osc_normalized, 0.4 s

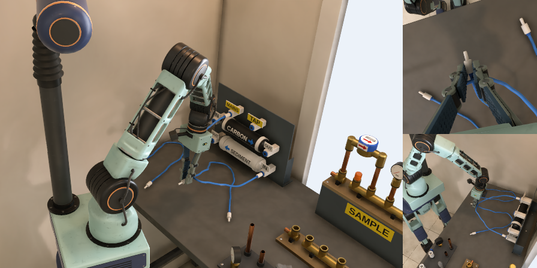R 341 237 114, -16 -6 -98, -33 94 -1, 12. Base. Camera -206 -1016 1226, 35 75 -56, 92 -39 6

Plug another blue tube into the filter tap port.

[0.153, 0.036, 0.313, 0.002, -0.002, -0.818, 1.00, 0.000, 0.000, 0.000]
